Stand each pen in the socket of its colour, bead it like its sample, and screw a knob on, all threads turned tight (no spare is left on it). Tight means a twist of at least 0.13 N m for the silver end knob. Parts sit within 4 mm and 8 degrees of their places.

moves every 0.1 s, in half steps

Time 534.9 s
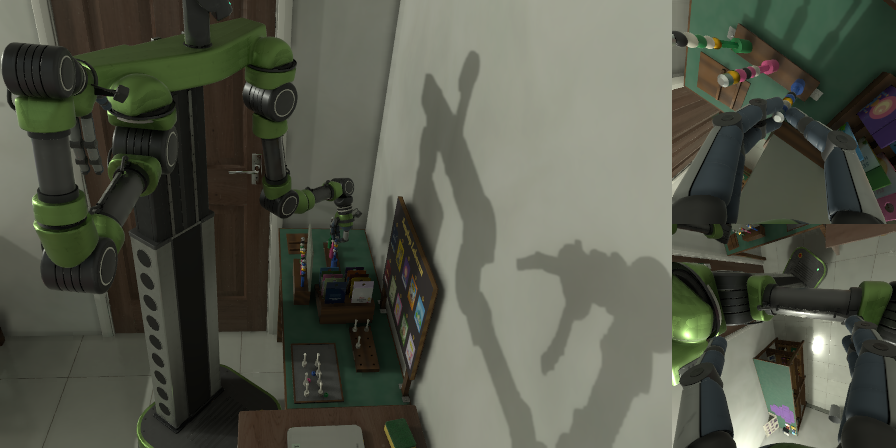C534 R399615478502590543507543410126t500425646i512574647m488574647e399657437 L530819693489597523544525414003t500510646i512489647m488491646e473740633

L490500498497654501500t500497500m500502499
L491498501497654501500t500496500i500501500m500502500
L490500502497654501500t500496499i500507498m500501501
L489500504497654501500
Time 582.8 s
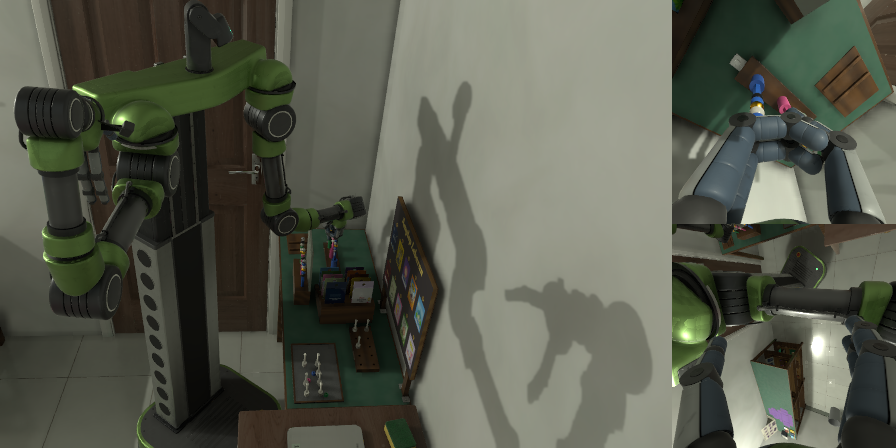C534 R400630478502590543507543410126t500425646i512574647m488574647e399673437 L524824699489599514429483569000t500509645i512521597m488522595e474756629

L503444493502498512500
L505452493
hold
L501488498
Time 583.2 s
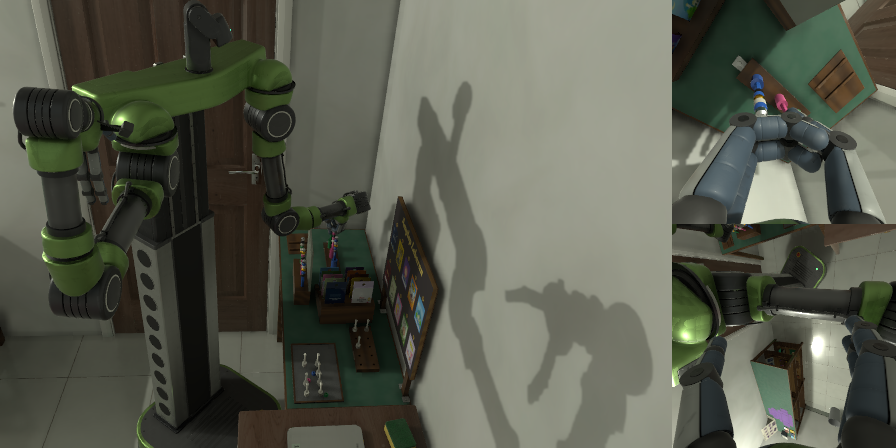C534 R399631478502590543507543410126t500425646i512574647m488574647e399673437 L524816698485598514430479568000t500509645i512521597m488522597e475755630

hold
R497500503
hold
hold
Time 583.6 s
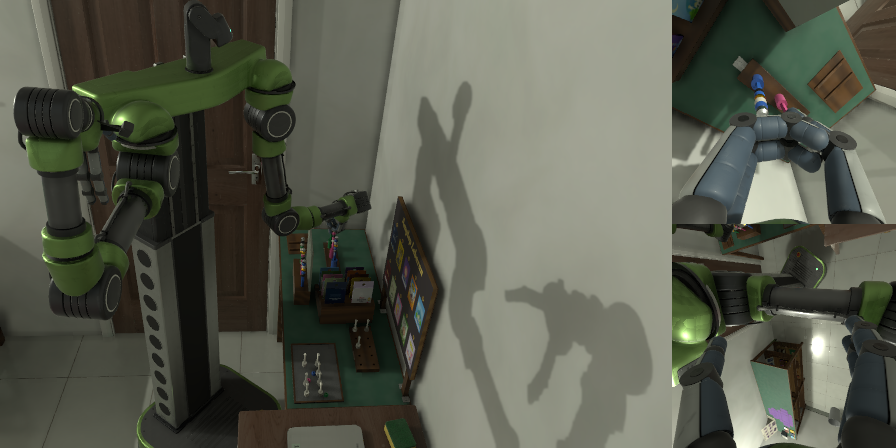C534 R399631478502590543507543410126t500425646i512574647m488574647e399673437 L524815698484598514430479568000t500509645i512521597m488522597e475755630

L499502502
L498506504500496500500
L498510504500490500500
L497520503501476498500
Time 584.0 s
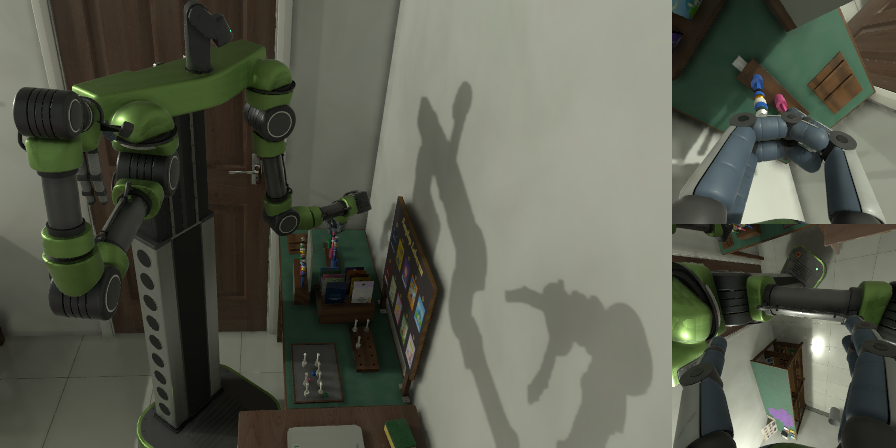C534 R399631478502590543507543410126t500425646i512574647m488574647e399673437 L524816698484598514428479566000t500509645i512521597m488522597e475755630

L496534498501462498500
L494538498500456500500
L493536495500460500500
L494528498500470500500
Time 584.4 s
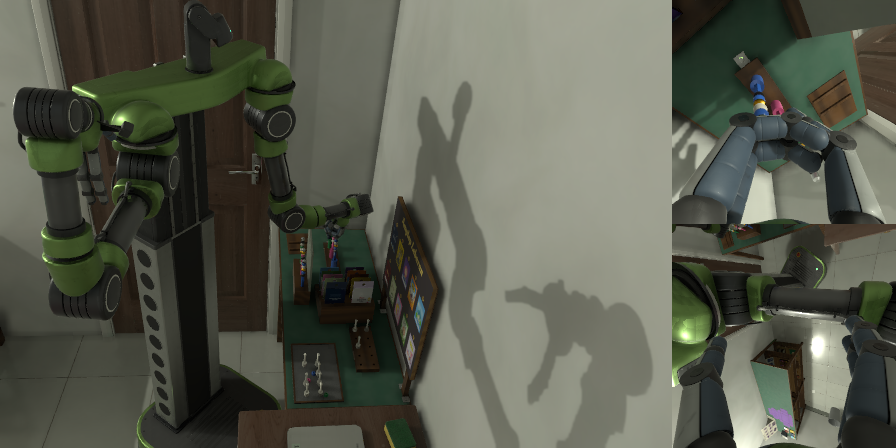C534 R399631478502590543507543410126t500425646i512574647m488574647e399673437 L523822697482598511415479549000t500509645i512521597m488522597e480754633

L496522498
L498518499
L496516500
L492518499
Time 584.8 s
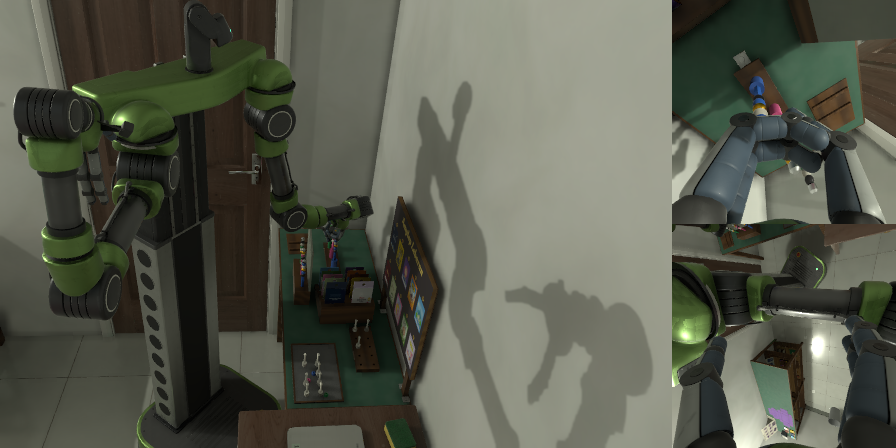C534 R399631478502590543507543410126t500425646i512574647m488574647e399673437 L523824697481598510413479544000t500509645i512522597m488522596e481754635

L487522499m500499501
L486530498m500498502
L486536498i500499502m500498504
L486538498i500499503m500497506
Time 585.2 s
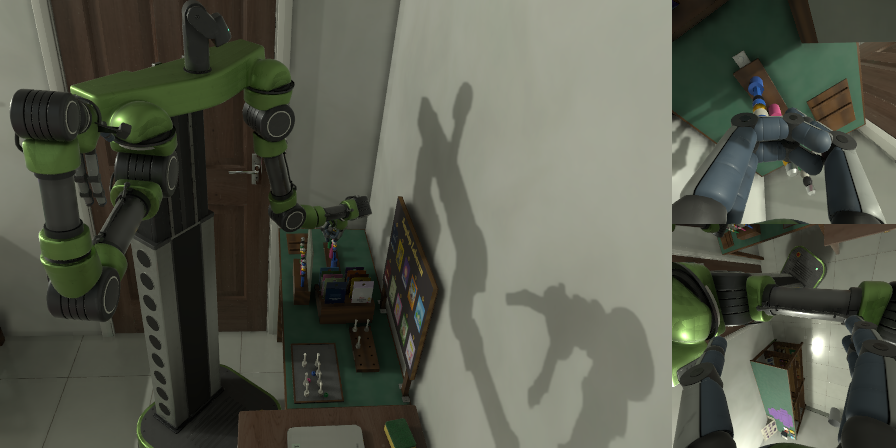C534 R399631477502590543507543410126t500425646i512574647m488574647e399674437 L522825697483598510412480544000t500509645i512522595m488523595e480754634

L487540499i500498505m500496509
L492540503498524506500i500497507m500495511
L499542513499566506500
L505542519499608506500
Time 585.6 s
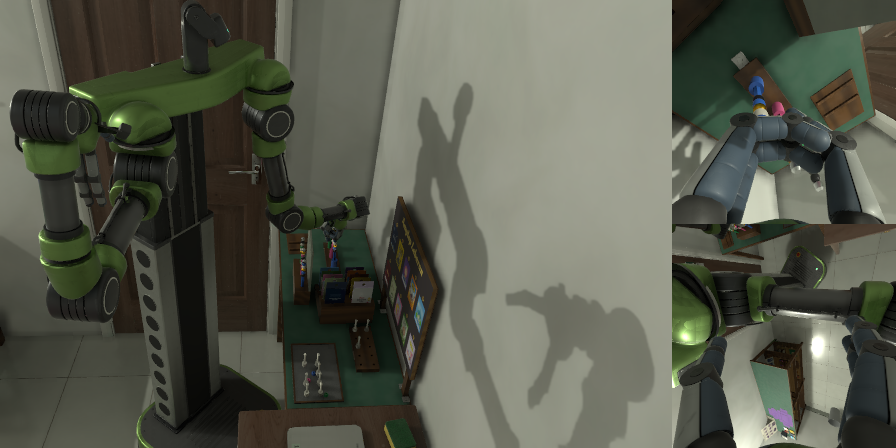C534 R399631477502590543507543410126t500425646i512574647m488574647e400673437 L523825698486598513421482558000t500509645i512522596m488523596e479754633

L513542521501634507500i500499501m500498502
L518542519503644508500i500500501m500497502
L524540515505648509500i500501502m500495504
L525540508506640507500i500501505m500492508
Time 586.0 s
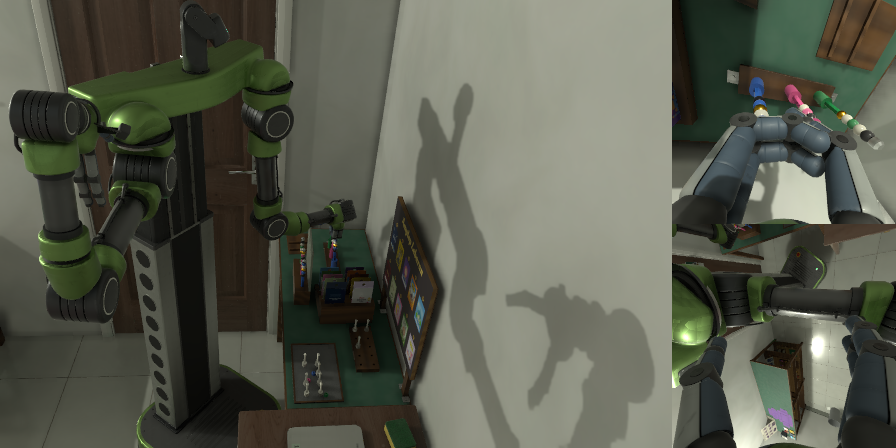C534 R398631477502590543507543410126t500425646i512574647m488574647e400673437 L527825701498598518483482597000t500510645i512522595m488524593e467756624

L523540503507626505500i500501506m500492509
L520540498506612502500i500501507m500492511
L516540498506588501500
L509540499506556501500
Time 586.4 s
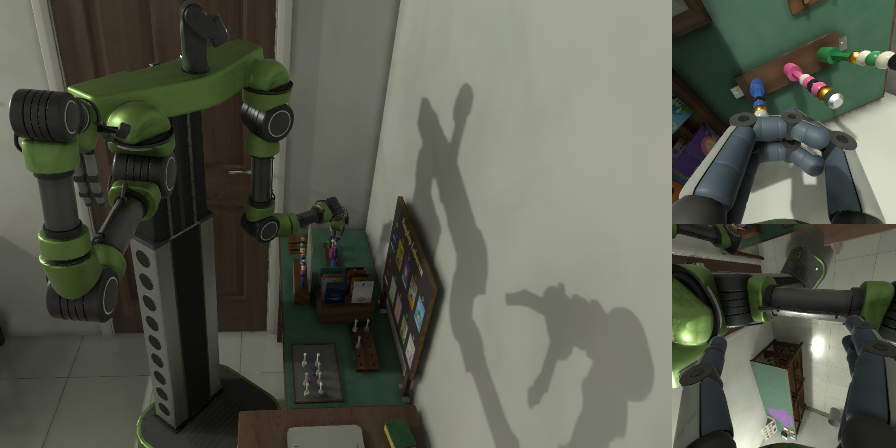C534 R398631477502590543507543410126t500425646i512574647m488574647e400673437 L531825701509598517539481590000t500510645i512522599m488523594e460756619

L501536503506520501500
L497530503506492501500
L494522504504474500500
L494514504504468500500
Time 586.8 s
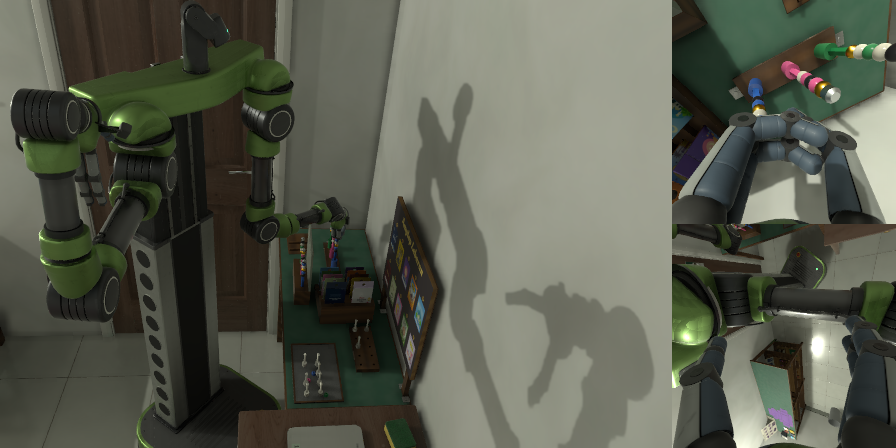C534 R399631477502590543507543410126t500425646i512574647m488574647e400673437 L532825701508598518537480591000t500510645i512522601m488522595e460756618

L494512504504472500500
L495510502i500499495m500500502
L498508499i500500492
L500502500i500500491m500502500
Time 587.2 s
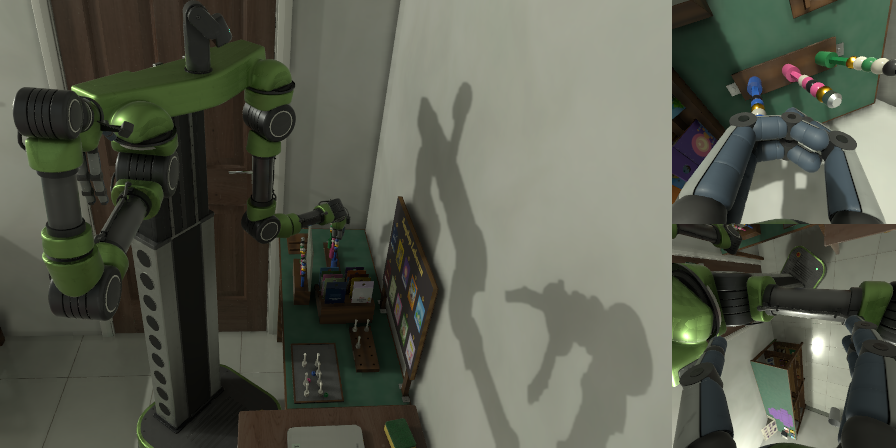C534 R399631478502590543507543410126t500425646i512574647m488574647e400673437 L531825701506598520528479594000t500510645i512522596m488522597e460756619

L499488502i500499493m500502502
L499472502i500499496
L499456502500500500500i500500501m500500501
L499448502i500501505m500499499
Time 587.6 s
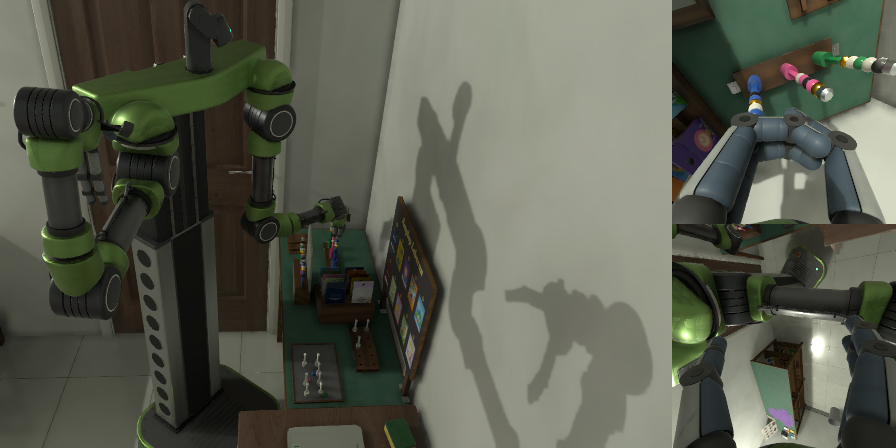C534 R399630478502590543507543410126t500425646i512574647m488574647e399673437 L531820701506598520528479594000t500510645i512521592m488523598e459756618

L499452502i500501505
Li500500504m500499499
hold
hold
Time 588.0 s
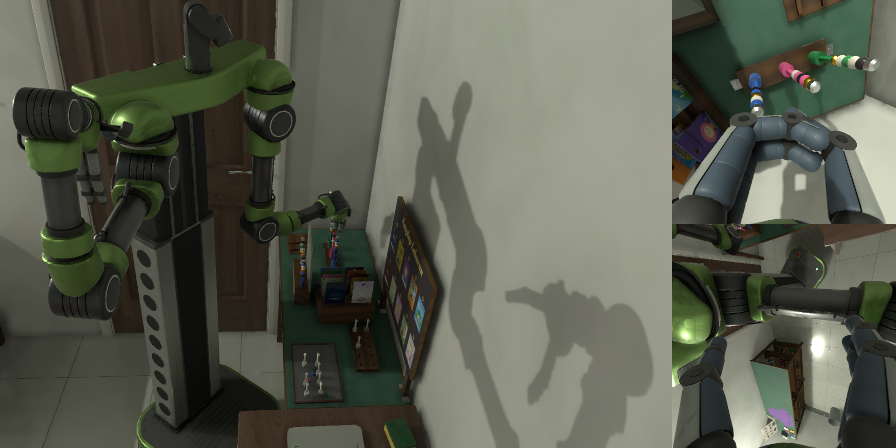C534 R399631477502590543507543410126t500425646i512574647m488574647e399673437 L531815701506598520528479594000t500510645i512522597m488522597e458756617

hold
hold
L497504503500486500500
L494508504500466500500
L488514503498434499500
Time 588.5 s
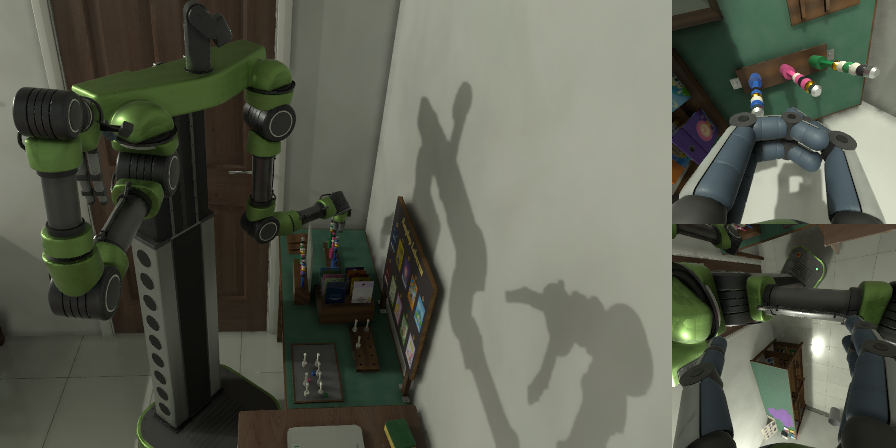C534 R399631478502590543507543410126t500425646i512574647m488574647e399673437 L531816701504598520519479596000t500510645i512521597m488522597e459756618

L481520503500408500500
L478522501500388500500
L475524498502380501500
L476524494502376501500
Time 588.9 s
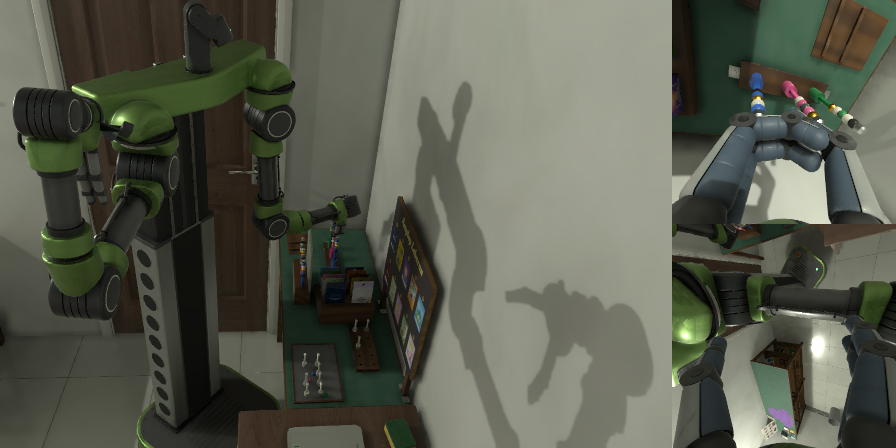C534 R399631478502590543507543410126t500425646i512574647m488574647e399673437 L527819701493598519463480590000t500510645i512521597m488522597e467756624

L478524491502380501500
L483518488501398503500
L487514490499422502500
L492514494499452502500
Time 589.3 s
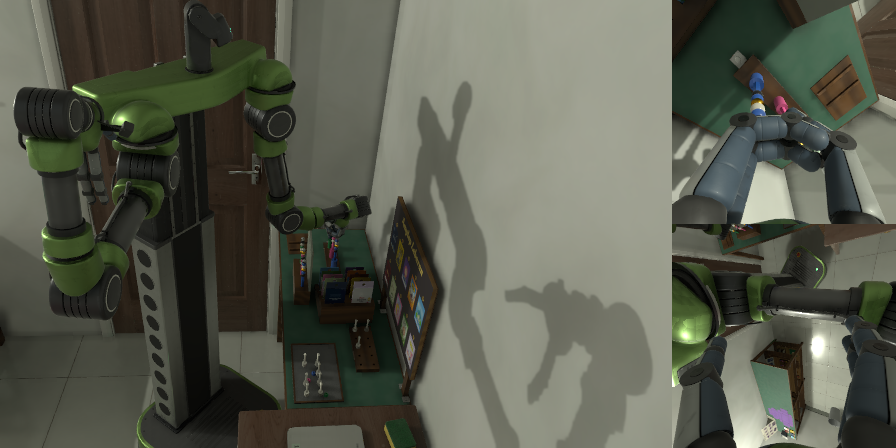C534 R400631478502590543507543410126t500425646i512574647m488574647e399673437 L524822699483598513422479558000t500510645i512521597m488522597e478755632

L494516498
L494518498
L493518497
L490520493
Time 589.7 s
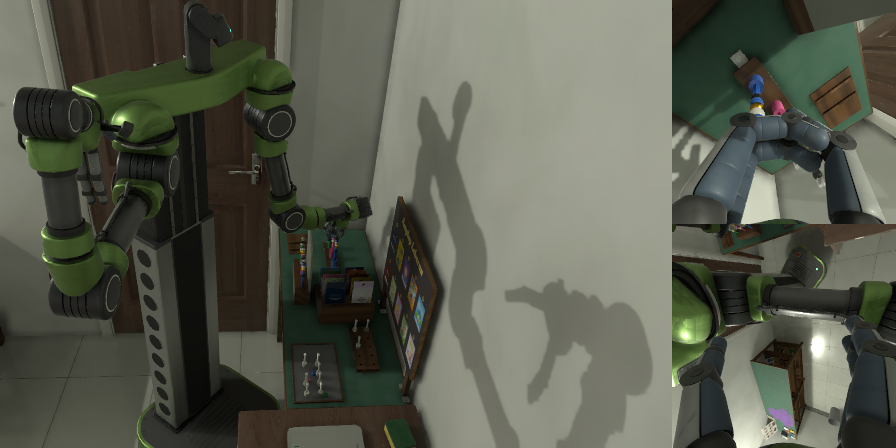C534 R399631478502590543507543410126t500425646i512574647m488574647e399673437 L524824698482598512418479553000t500510645i512522597m488522597e480754634

L486524492
L486532492i500500501m500498501
L487536494i500499502m500497503
L487540494i500498504m500497505
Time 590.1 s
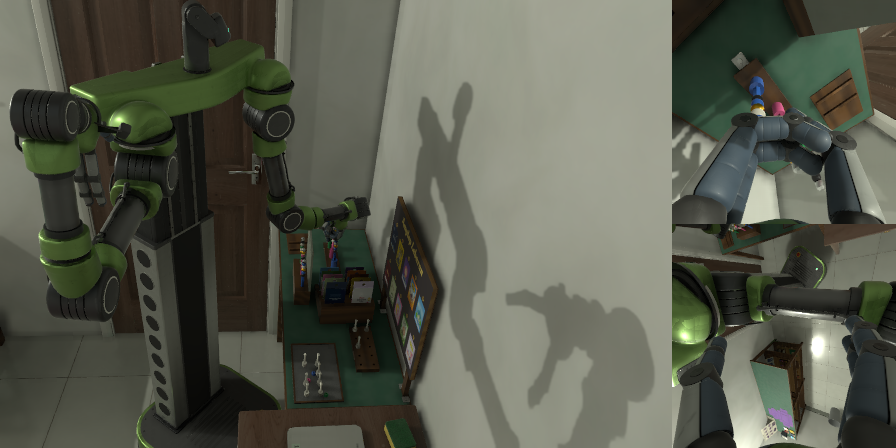C534 R399631477502590543507543410126t500425646i512574647m488574647e399674437 L523825697484598512417480553000t500510645i512523596m488523595e479754633

L489542495498502504500i500498505m500496508
L490542498499510506500i500497507m500495511
L491544501499522506500
L494544504501542507500
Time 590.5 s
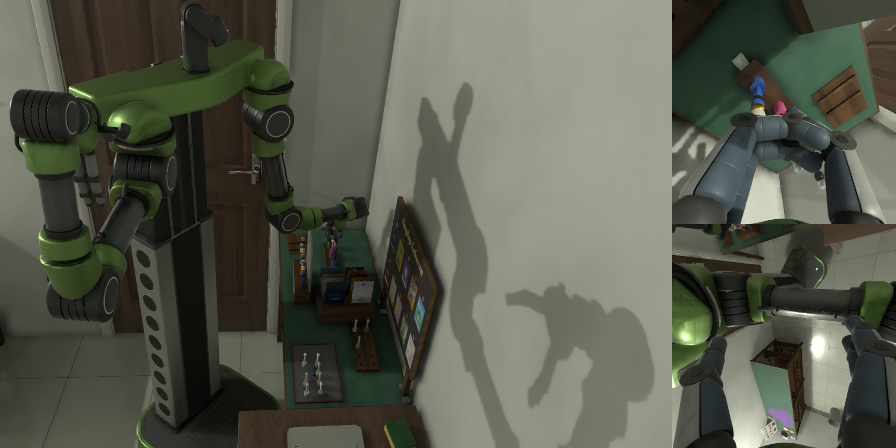C534 R399631477502590543507543410126t500425646i512574647m488574647e400673437 L523825697487598512420482558000t500510645i512522598m488523597e478755632

L503504503500494500500
hold
Li500500498m500499499
Li500501493m500501493
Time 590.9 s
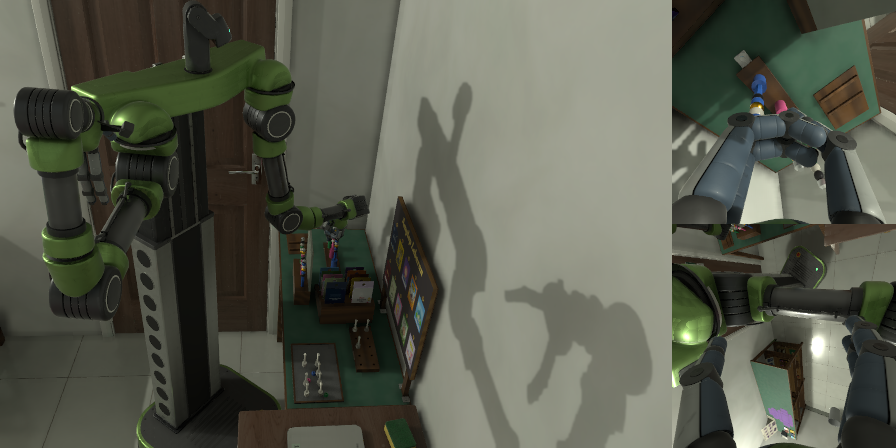C534 R400631478502590543507543410126t500425646i512574647m488574647e400673437 L524825698487599511418483554000t500510645i512521598m488521599e478755632

R497500501 Li500502491m500502490
R494502499 Li500502493m500501492
L496500500i500501498m500501496
L497500501i500500504m500501502
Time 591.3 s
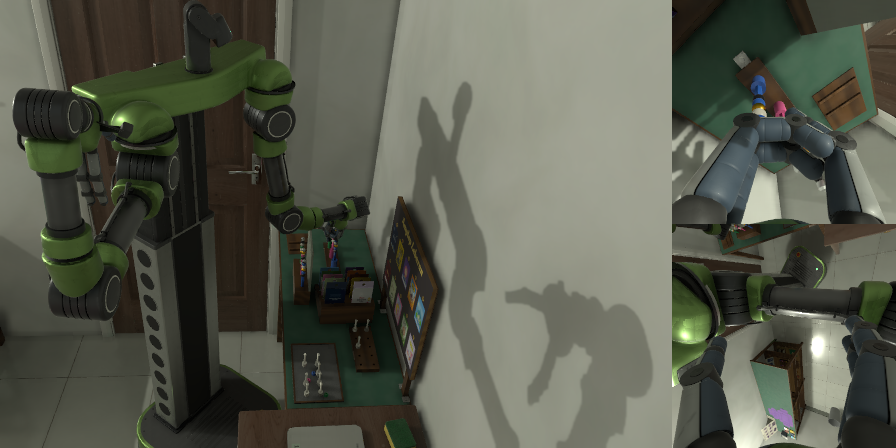C534 R399631477502590543507543410126t500425646i512574647m488574647e399674437 L523825697486598512418482554000t500510645i512523592m488522591e478755632

L499500502499502502500i500498507m500499508
L501496503i500498507m500499509
L499486502i500498507m500498509
L497468501501500503500i500498505m500498507
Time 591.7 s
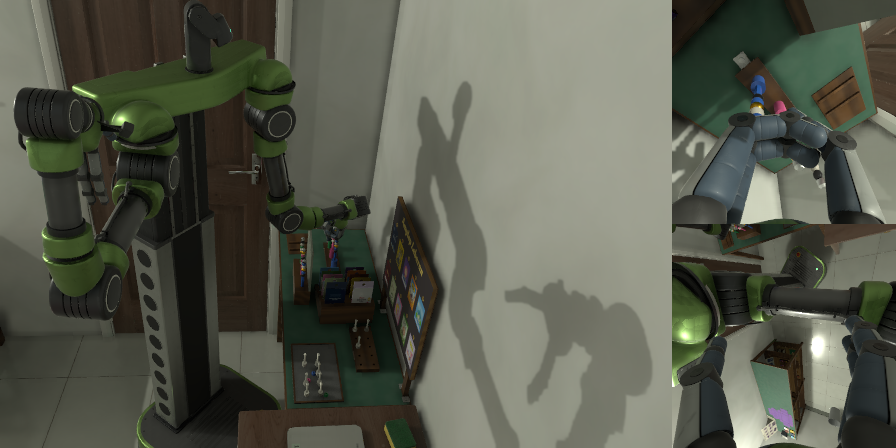C534 R400631478502590543507543410126t500425646i512574647m488574647e399674437 L523824698486598511418482554000t500510645i512521601m488521601e478755632

L497444497501500507500i500500501m500499501
L495444496501498509500i500501497m500500496
L497460497i500501496m500501495
L498482499
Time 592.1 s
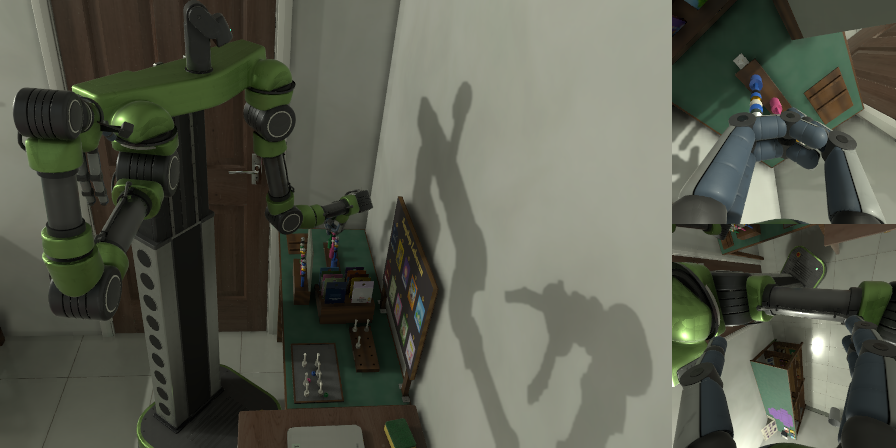C534 R399631478502590543507543410126t500425646i512574647m488574647e399674437 L523816697482598512418478554000t500510645i512521599m488521599e477755632

Lm500501498
hold
hold
L499502502
L501506503
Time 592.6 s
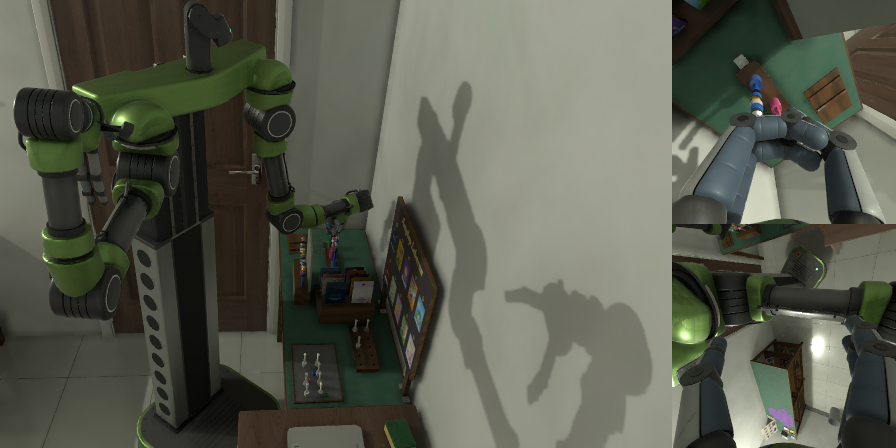C534 R399631478502590543507543410126t500425646i512574647m488574647e399674437 L523816697481598512418478554000t500510645i512521598m488522598e478755632

L504514506499500497500
L504526506
L502538505
L501538503
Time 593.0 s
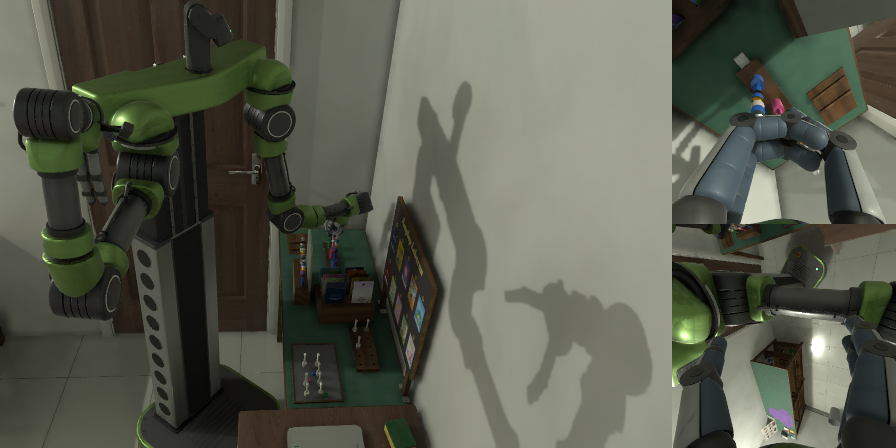C534 R399631478502590543507543410126t500425646i512574647m488574647e399674437 L524820697482598511418479554000t500510645i512521598m488522598e479755633

L499532502500498500500
L499524502
L497520501
L496518500
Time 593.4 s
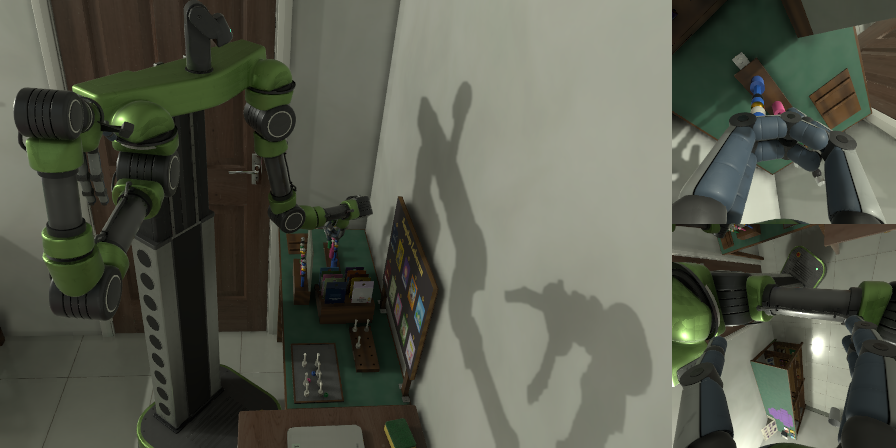C534 R399631478502590543507543410126t500425646i512574647m488574647e399674437 L524824697482598511418479553000t500510645i512521598m488522598e479754633

L494518499
L492520499
L491524496
L489532495m500499501
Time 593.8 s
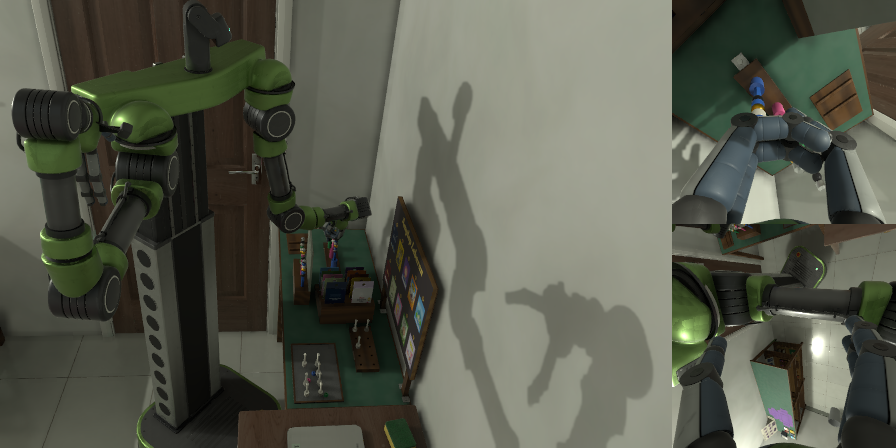C534 R399631477502590543507543410126t500425646i512574647m488574647e399674437 L523825697483598511418480553000t500510645i512522596m488523596e479754633

L488536497m500498503
L488540497i500499504m500497505
L490540498498502504500i500498506m500496507
L489542500499510506500i500497507m500494509
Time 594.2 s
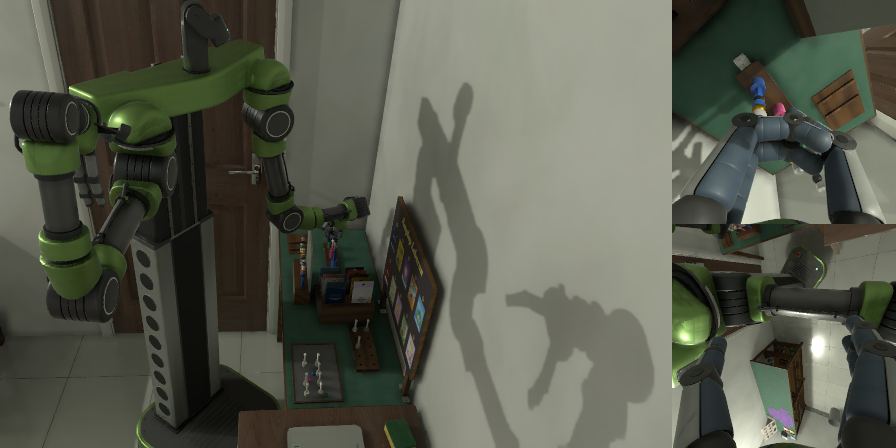C534 R399631477502590543507543410126t500425646i512574647m488574647e400674437 L523825697486598511417482553000t500510645i512523596m488523595e479754633

L492542503499522506500
L493542506501542507500
L499542508501560507500
L502542510503572508500i500499500m500499502
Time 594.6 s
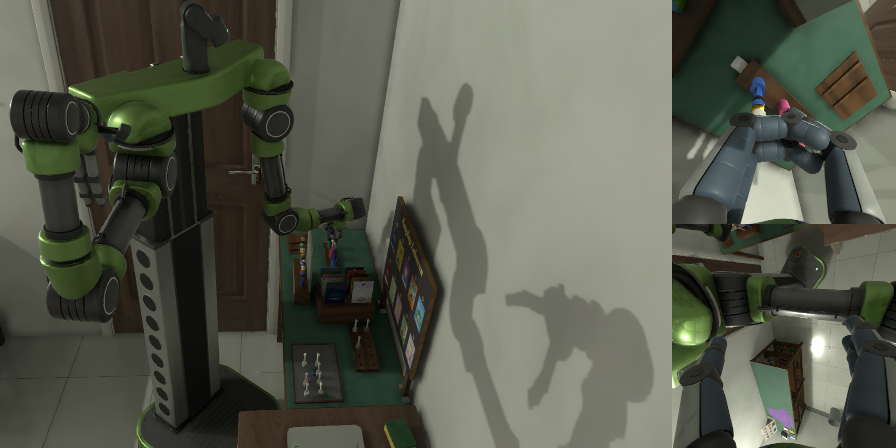C534 R398631477502590543507543410126t500425646i512574647m488574647e400674437 L524825698489598514431483570000t500510645i512522598m488522596e475755631

L504542511502578510500m500499504
L505542509505580509500m500498505
L508542508505582509500i500499504m500495509
L508542506506582507500i500499507m500492512
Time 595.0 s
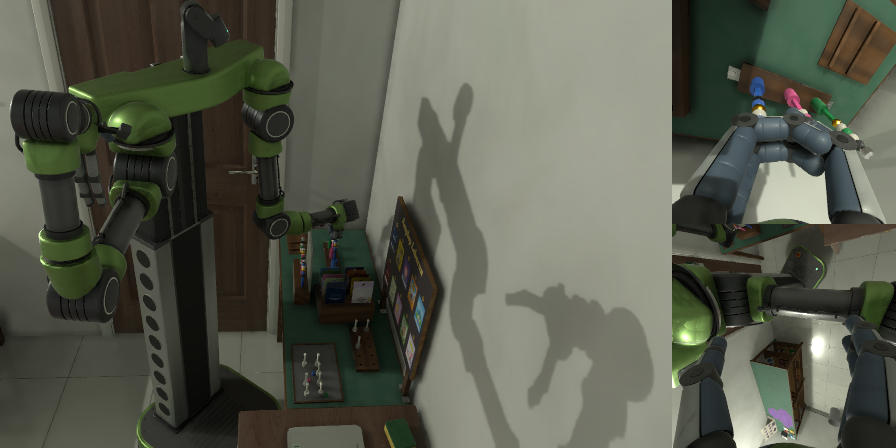C534 R399631477502590543507543410126t500425646i512574647m488574647e400674437 L526825700495598518466482592000t500510645i512522595m488524594e469756626

L509542504504582506500i500498509
L510542502505582504500
L511542500505582504500
L510544498506582502500
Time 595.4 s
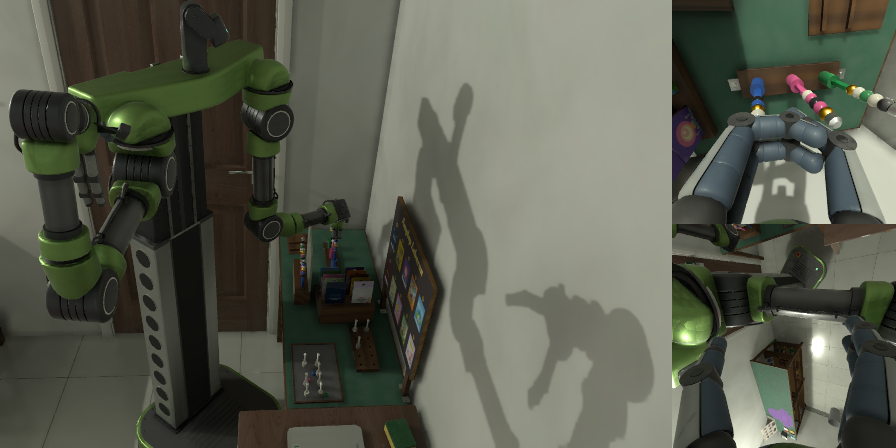C534 R398631477502590543507543410126t500425646i512574647m488574647e400674437 L529825701503598518509482598000t500510645i512521600m488524596e463756621

L511544496506578502500i500501496m500497502
L506544496508566501500i500502493m500495503
L503542499508548501500i500503491m500493505
L492538503508518501500i500504494m500492509
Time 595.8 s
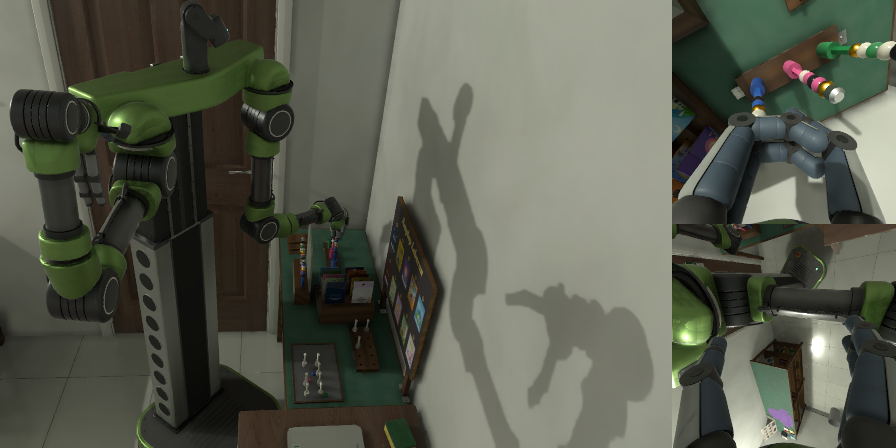C534 R399631477502590543507543410126t500425646i512574647m488574647e400673437 L532825700509598517542481589000t500510645i512521594m488524592e460756618

L486534507506492501500i500506496m500492510
L483528508504474502500i500506501m500492513
L484522506504464502500i500499506m500498506
L486516507504460502500i500495508m500497508
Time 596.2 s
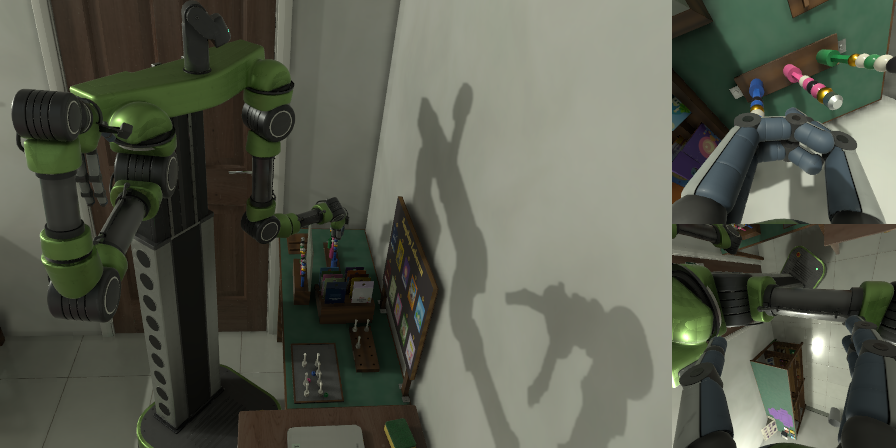C534 R399631477502590543507543410126t500425646i512574647m488574647e400674437 L531825701506598518531481593000t500510645i512524595m488522595e460756618

L487510505504462500500i500492509m500497509
L490508502504472500500i500492509m500496510
L494510498i500492507m500498506
L500512496i500494504m500501500
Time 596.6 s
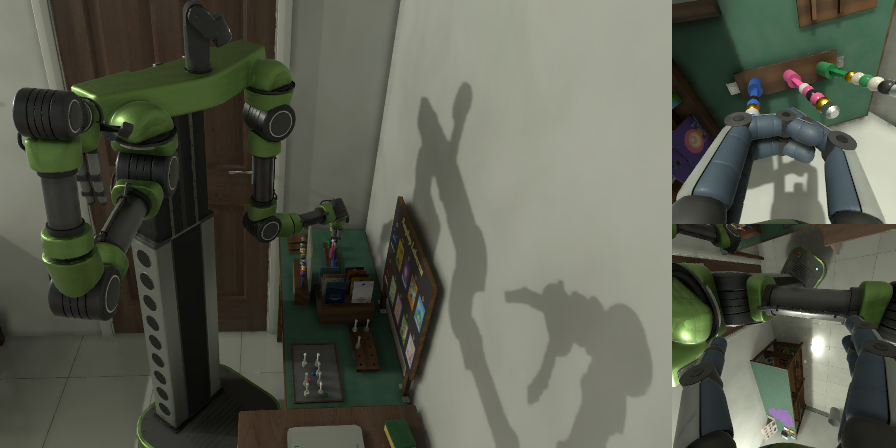C534 R399631478502590543507543410126t500425646i512574647m488574647e400674437 L530824701504598519517480597000t500510645i512518601m488519605e461756619

L502510494
L504506495
L503498499i500508493m500502497
L502482501i500509494m500502496
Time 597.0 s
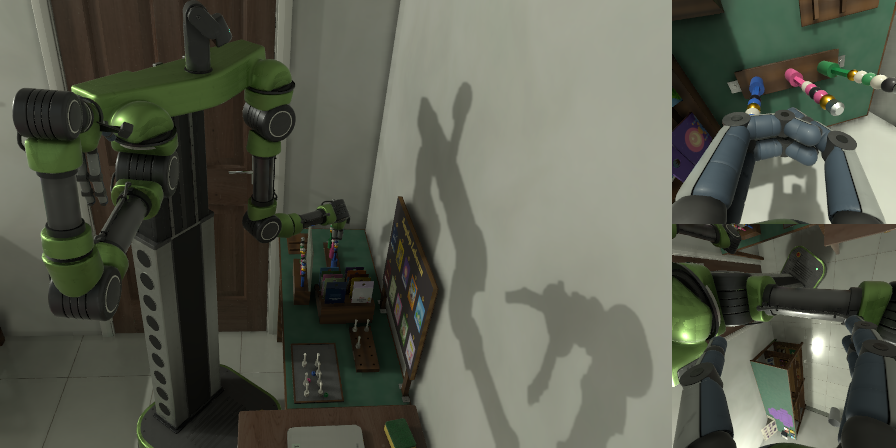C534 R399631477502590543507543410126t500425646i512574647m488574647e399674437 L530824701503598520516480597000t500510645i512517601m488521602e461756619

L499464502i500509494m500501496
L499448502i500504496
L497448501i500499499m500501498
L497460501i500497501
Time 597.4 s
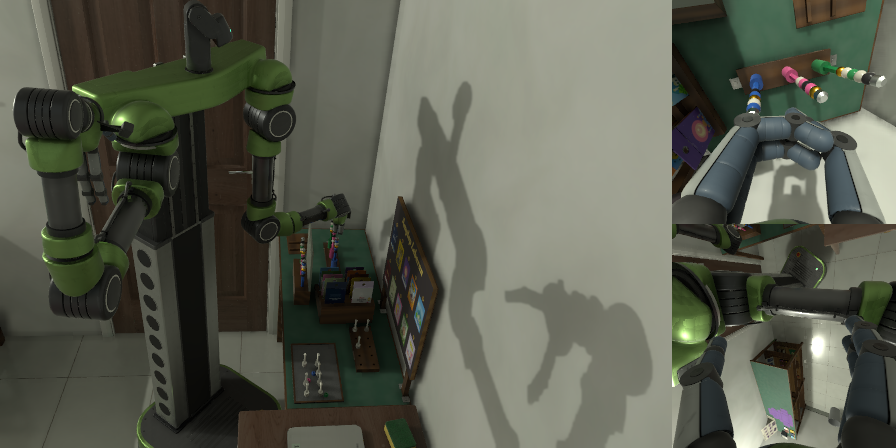C534 R399631478502590543507543410126t500425646i512574647m488574647e399674437 L530817701503598521516479596000t500510645i512524596m488522598e459756618

hold
hold
hold
hold
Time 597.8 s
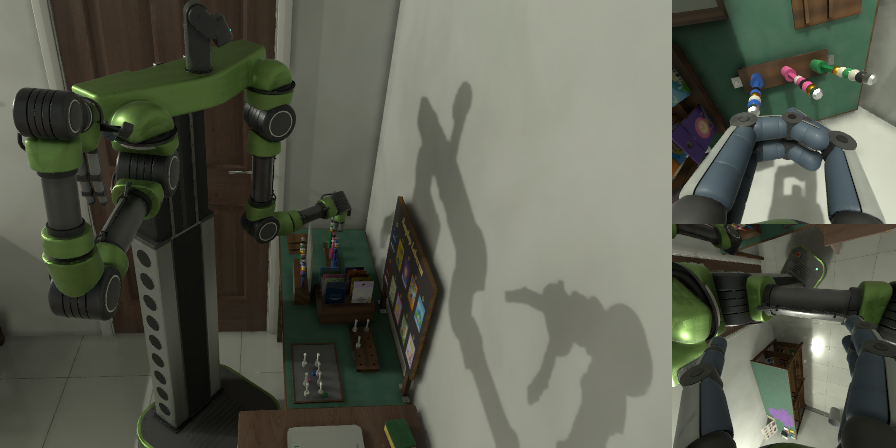C534 R399631478502590543507543410126t500425646i512574647m488574647e399674437 L530815700503598521516479596000t500510645i512522597m488523598e459756618

hold
L498504499500484500500
L495508496500466500500
L487516494500436500500
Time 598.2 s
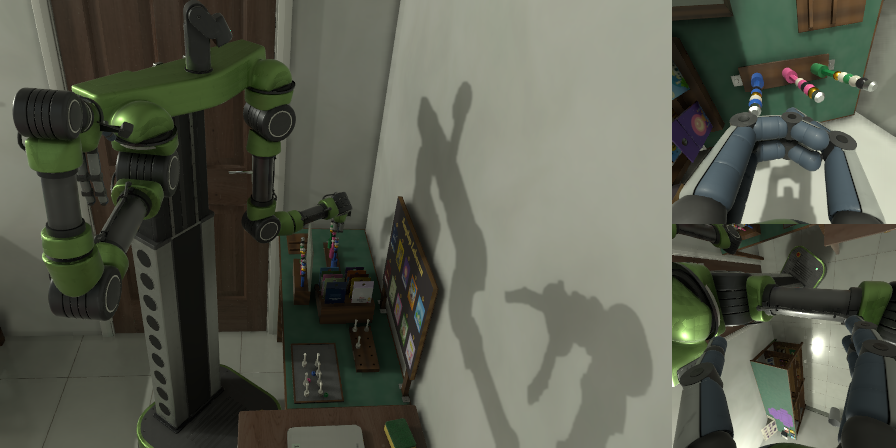C534 R399631478502590543507543410126t500425646i512574647m488574647e399674437 L530816700501598521507479598000t500510645i512522597m488523598e460756619

L480522496500410500500
L476524496500390500500
L476524494500380500500
L478524491502378501500
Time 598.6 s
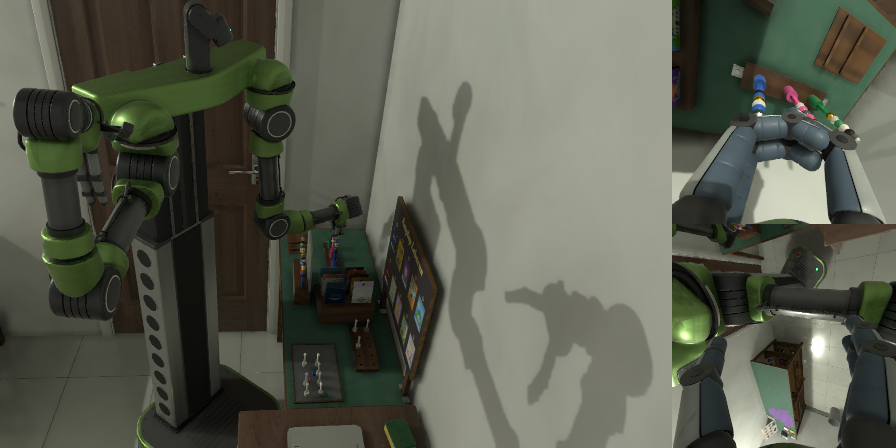C534 R399631478502590543507543410126t500425646i512574647m488574647e399674437 L526819699491598518452480586000t500510645i512522597m488523598e468756625

L480524487501380503500
L484520487499398502500
L487516490499422502500
L492514492499454502500
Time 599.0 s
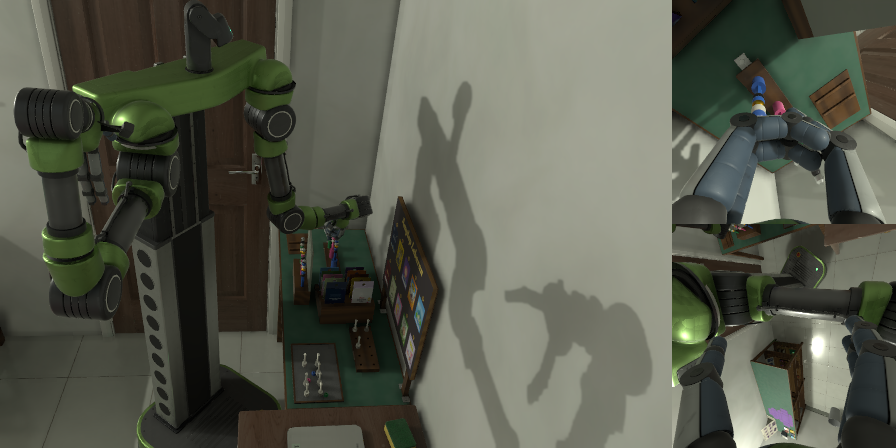C534 R400631478502590543507543410126t500425646i512574647m488574647e399674437 L524823696482598511416479549000t500510645i512522597m488523598e479755632

L494516498499476502500
L494516499
L493518501
L488520502
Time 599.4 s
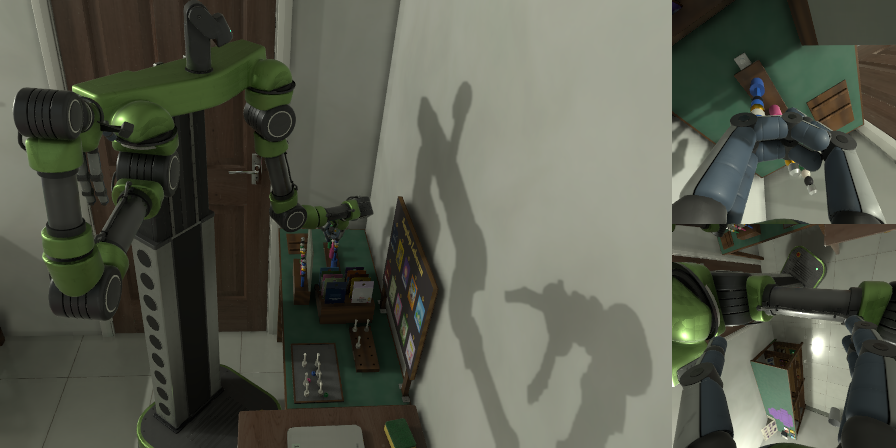C534 R399631478502590543507543410126t500425646i512574647m488574647e399674437 L523824696481598510412479543000t500510645i512522597m488523597e481754634

L485526500m500500499
L483532499i500499501
L483536499i500498502
L487538499i500497504
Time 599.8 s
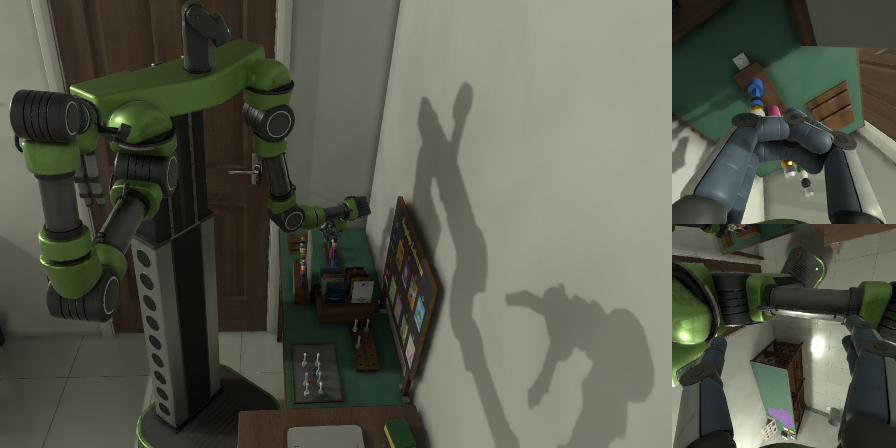C534 R399631477502590543507543410126t500425646i512574647m488574647e399674437 L522825696483598510412481543000t500510645i512523595m488524595e480754634

L489540500498508504500i500496506
L494540508498546506500i500495509m500499502
L500540520499588506500
L509540525501622507500
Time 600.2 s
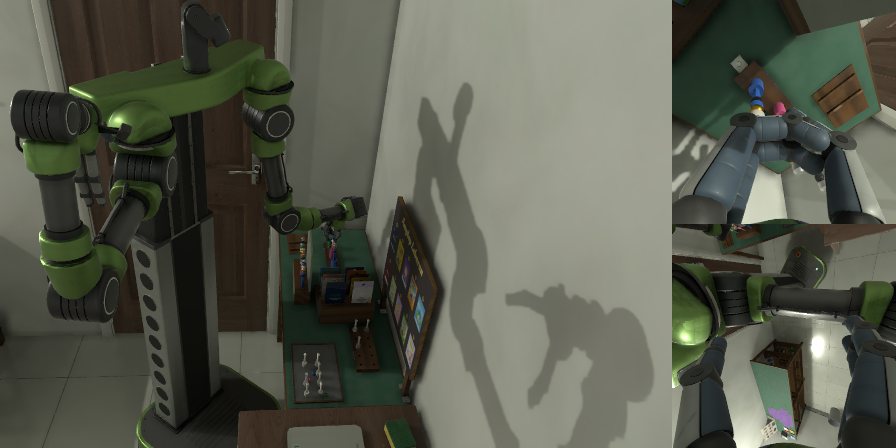C534 R399631477502590543507543410126t500425646i512574647m488574647e400674437 L522825698488598513426482565000t500510645i512522597m488524595e477755632

L516538524503640508500i500500501
L522538520505646509500i500500501
L525538513506646507500i500501501
L525538507507634505500i500502501
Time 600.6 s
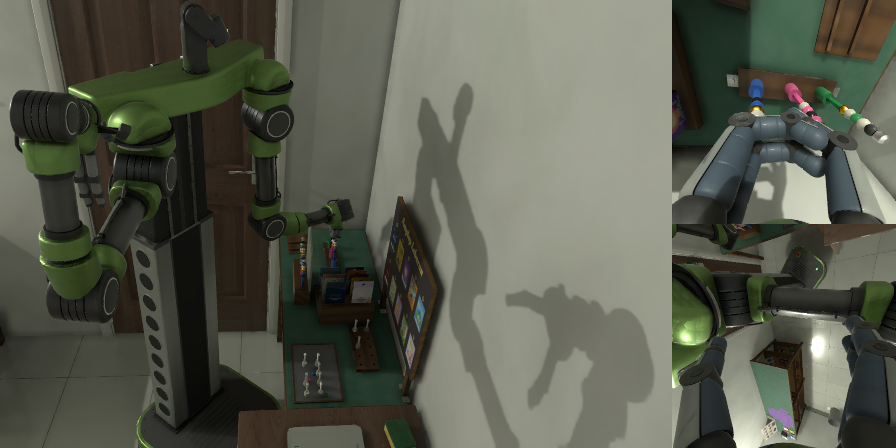C534 R399631477502590543507543410126t500425646i512574647m488574647e400674437 L527825701500599517491483598000t500511645i512521598m488525593e465756623

L523538501507620503500
L520538500508604501500t500498500i500504500
L513538501509572499500i500501499
Li500501497
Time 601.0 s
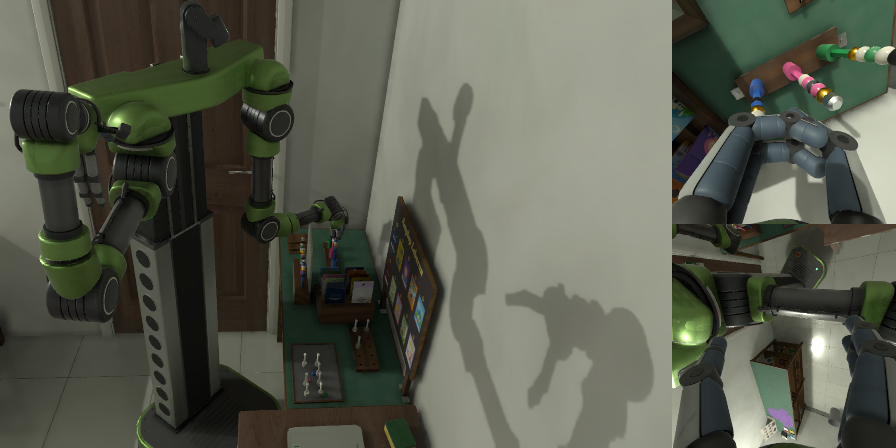C534 R398631477502590543507543410126t500425646i512574647m488574647e400674437 L531825701509598516541482589000t500512646i512521599m488526593e460756619

L495536502508506501500i500501495
L489536504506484501500i500503494
L487530505504470500500i500504494
L489522506504462500500i500505495
